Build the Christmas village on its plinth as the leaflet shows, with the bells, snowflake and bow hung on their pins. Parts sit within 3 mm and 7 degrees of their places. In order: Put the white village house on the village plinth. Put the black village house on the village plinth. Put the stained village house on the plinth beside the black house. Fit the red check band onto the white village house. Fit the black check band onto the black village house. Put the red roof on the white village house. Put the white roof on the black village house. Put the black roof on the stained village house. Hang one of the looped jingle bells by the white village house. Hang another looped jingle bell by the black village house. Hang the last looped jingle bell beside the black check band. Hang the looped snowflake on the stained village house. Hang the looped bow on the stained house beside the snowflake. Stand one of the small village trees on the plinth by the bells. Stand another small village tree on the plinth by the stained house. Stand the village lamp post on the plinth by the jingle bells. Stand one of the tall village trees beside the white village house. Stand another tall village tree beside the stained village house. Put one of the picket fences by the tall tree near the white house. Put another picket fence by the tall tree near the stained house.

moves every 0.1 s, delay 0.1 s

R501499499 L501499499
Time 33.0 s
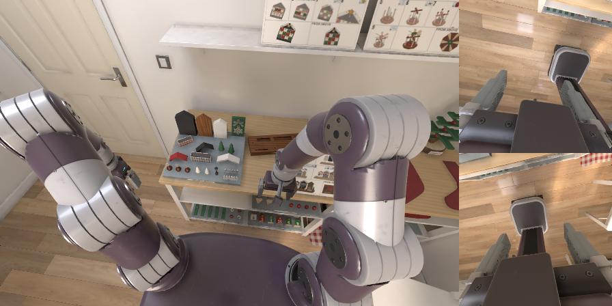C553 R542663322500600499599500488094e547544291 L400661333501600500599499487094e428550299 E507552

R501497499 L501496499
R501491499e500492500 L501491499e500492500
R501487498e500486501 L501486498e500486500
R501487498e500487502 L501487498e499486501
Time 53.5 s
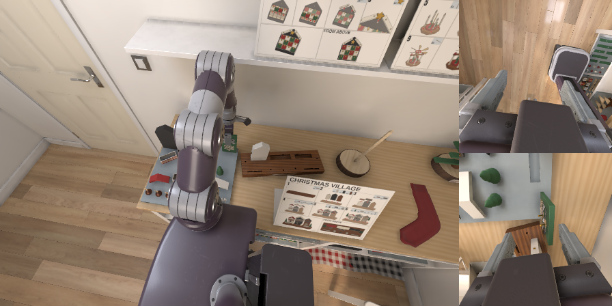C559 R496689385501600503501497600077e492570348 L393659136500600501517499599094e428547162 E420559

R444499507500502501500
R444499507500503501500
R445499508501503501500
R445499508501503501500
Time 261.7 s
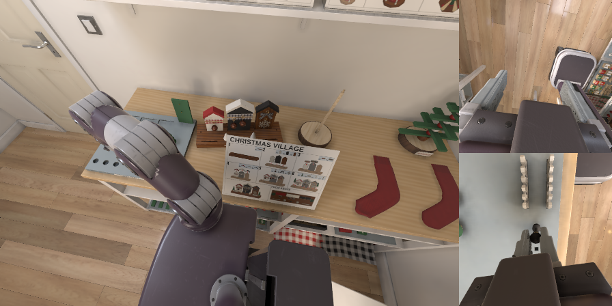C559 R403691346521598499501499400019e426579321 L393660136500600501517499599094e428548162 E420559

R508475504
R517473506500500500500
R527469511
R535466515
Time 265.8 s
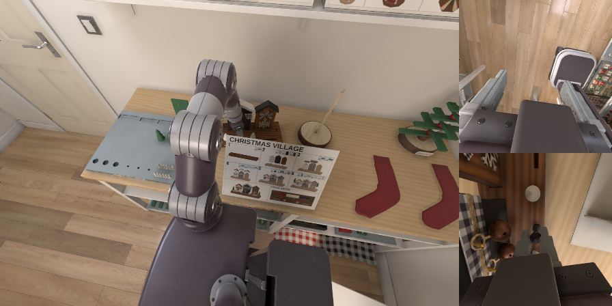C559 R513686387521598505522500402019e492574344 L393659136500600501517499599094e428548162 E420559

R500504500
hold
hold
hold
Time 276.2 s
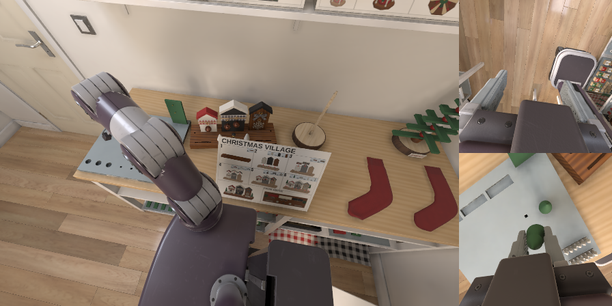C559 R405669377519593530586499449030e433569324 L394660136500600501517499598094e428548162 E420559

B440479501
B441479501
B444480501
B451483500
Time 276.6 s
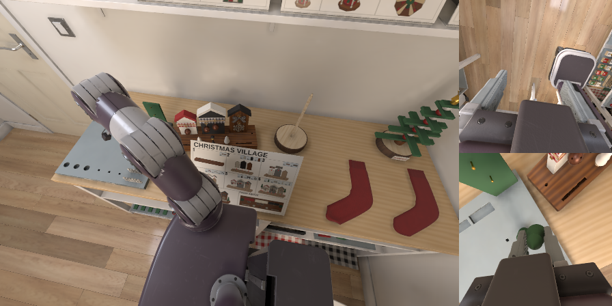C559 R403668377518594530586500449030e429570323 L393659136500600501517499599094e425548161 E420559

B461486500
B474490500
B487495501
hold
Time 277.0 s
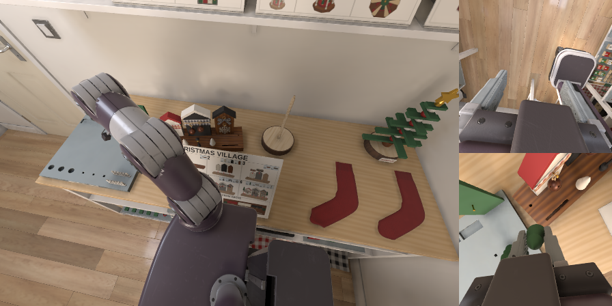C559 R402668377518594530586500449030e430570324 L392659136500600501517499599094e426548162 E420559

R496500499
hold
hold
hold
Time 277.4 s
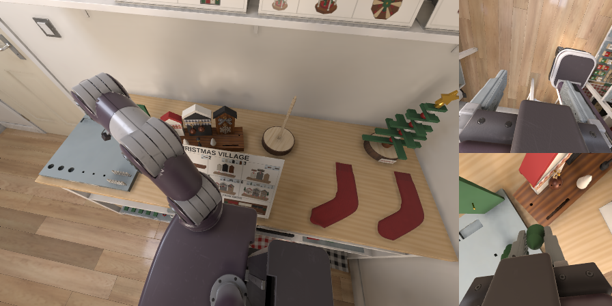C559 R403669377519593530586499449030e434570324 L393660136500600501517499599094e429548162 E420559

hold
hold
hold
R504512509501499500500
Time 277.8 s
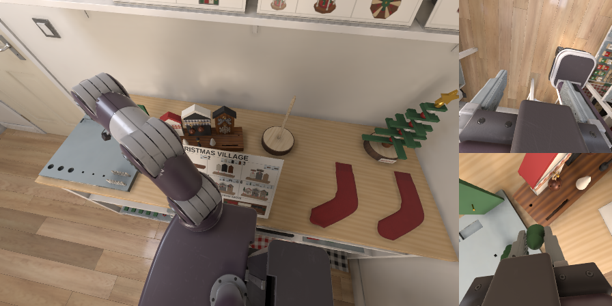C559 R403669377518594530586500449030e433570324 L393660136500600501517499599094e428548162 E420559

R508525519501497500500
R511535527501496500500
R512537530502496500500
R512530528502497500500
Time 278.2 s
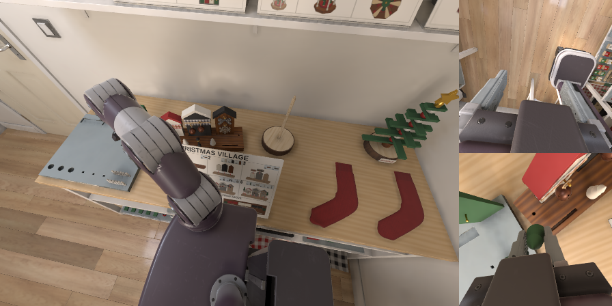C559 R406680385518593531588499452030e432577329 L393659136500600501517499599094e428548162 E420559

R511519522
R507508512
R504501504501500500500
R502499500
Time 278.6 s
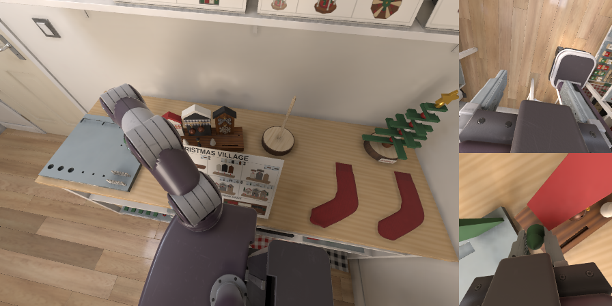C559 R409687392517593533589500454030e433585335 L393659136500600501517499599094e428548162 E420559

hold
hold
R500501500
R500503500500500499500
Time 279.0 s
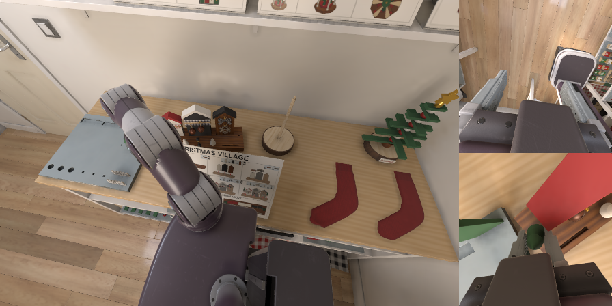C559 R410687392518593533588500453030e433586335 L393659136500600501517499599094e428548162 E420559

R501504500
R501504500
R501504499
R501504499
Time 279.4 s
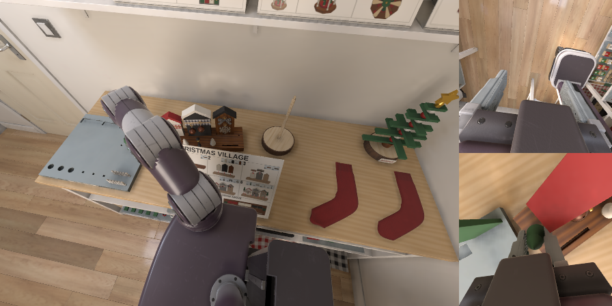C559 R410689393519592533588499453030e433587336 L393659136500600501517499599094e428548162 E420559

R501504499
R501504499
R500504500
R500504500500499500500
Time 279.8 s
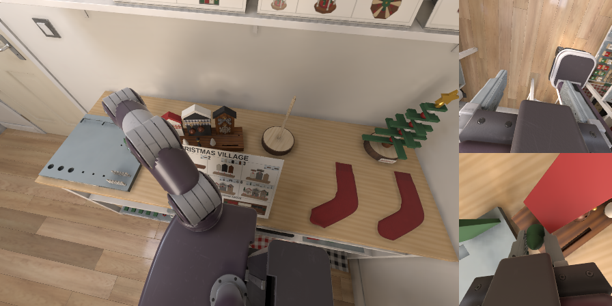C559 R410692392519592533588499453030e432589336 L393659136500600501517499599094e428548162 E420559

R501504500
R501504499
hold
hold
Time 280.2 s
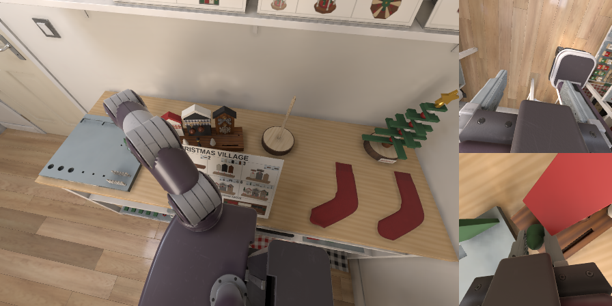C559 R409693393518592534589499454030e432590336 L393659136500600501517499599094e428548162 E420559

R501499500
hold
hold
hold
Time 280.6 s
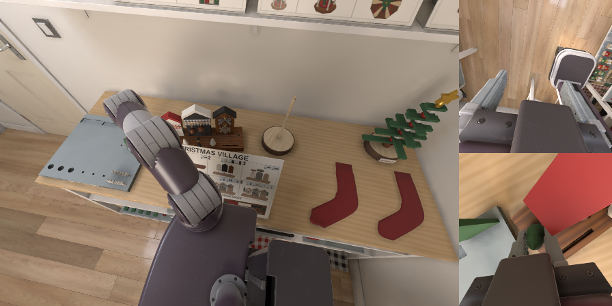C559 R410693392518592533589499454030e432590336 L393659136500600501517499599094e428548162 E420559

R501499500500500500510
hold
hold
hold
hold
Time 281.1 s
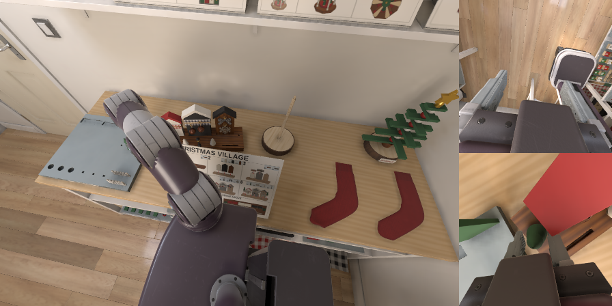C559 R410693393518592533589499454040e432590336 L393659136500600501517499599094e428548162 E420559

hold
R500491497
R499483496
R498477495
R499475494
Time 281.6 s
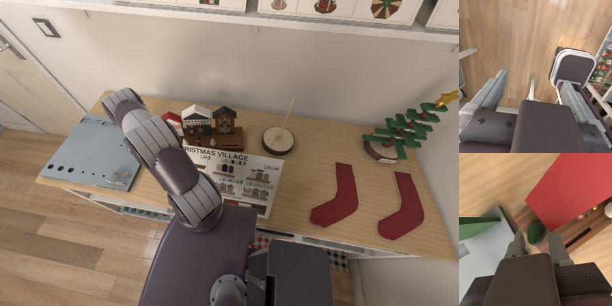C559 R409690392518592533589499454040e432588335 L393659136500600501517499599094e428548162 E420559

R498473495500501500500
R498474495
R496474494500500500500
R493476493500498500500
